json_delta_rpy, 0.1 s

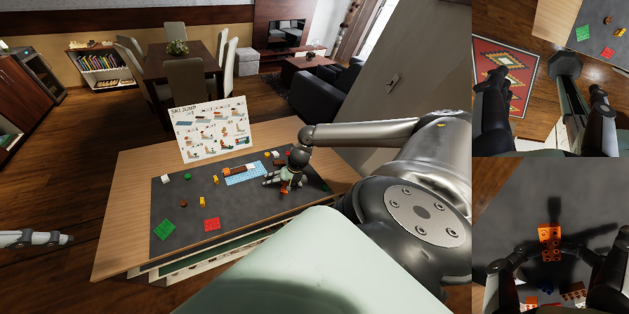R 329 -461 27, 2 1 -100, 78 63 2, 25, tips 0 -21 131, 23 103 129, 0 21 132, -23 102 129. L 350 250 384, 0 -1 -100, 0 -100 1, 126, tips 0 76 145, 23 -74 147, 0 -74 147, -23 -74 147. Base. Head -33 48. Camera 118 -44 689, 56 -36 -74, -54 -84 0

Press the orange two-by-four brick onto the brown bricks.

{"right": {"position": {"x": 0.1, "y": 0.0, "z": 0.7}, "rotation": {"roll": 0.0, "pitch": 0.0, "yaw": 0.2}, "grip": 0.08, "index": {"index_x": 0.0, "index_y": -1.0, "index_z": 0.5}}}
